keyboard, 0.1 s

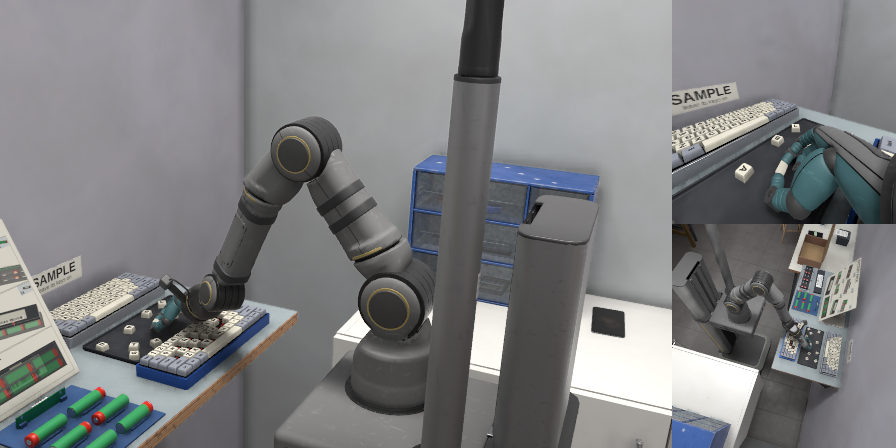R -320 622 1257, -73 68 -1, 0 1 100, 6, tips 15 25 90, 15 51 92, 5 36 58. Base. Camera 635, 1 31 95, 100 -4 0

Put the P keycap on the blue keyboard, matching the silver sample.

> r2 w1 l3 x3
